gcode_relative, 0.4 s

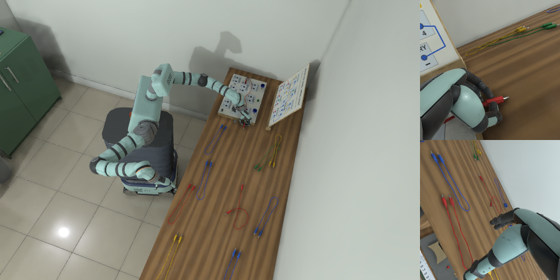R 244 -552 191, -1 -15 -99, 100 -1 -1, 81, tips 13 -10 103, 18 89 104, 3 90 105. L 717 33 9, -13 -43 -89, -96 29 0, 2, tips 15 -28 90, 16 -47 92, 5 -37 57. Base. Camera 410 -1189 1615, 4 56 -83, 100 3 6

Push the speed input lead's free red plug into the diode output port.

T2 G91 G1 X-0.6 Y7.8 Z33.0 A0.3 B-0.2 C0.3 S0.0
T2 M100 (thumb) -1.0 3.9 3.7
T2 M100 (index) -0.6 -2.9 4.0
T2 M100 (middle) 0.0 -0.2 -2.4
